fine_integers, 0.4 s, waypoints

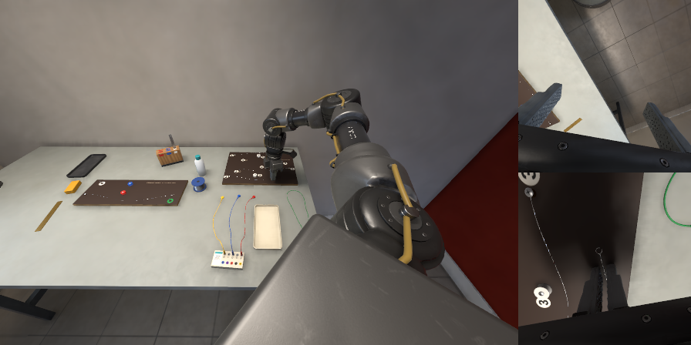R 469 -587 846, 0 0 -100, -82 58 0, 8. L 577 258 1262, 0 0 -100, 0 100 0, 110. Base. Head -49 41. Camera 105 -64 1424, 49 -57 -66, -76 -65 0
46910,-58717,84590,-14412,27913,-16,799,57746,25785,126176,-3,31407,-4,11000,0,0,0,-8594,7144

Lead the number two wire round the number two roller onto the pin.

46910,-58717,84590,-14416,27918,-14,496,57796,25788,126082,-8,31409,-7,11000,40,0,-5,-8577,7140
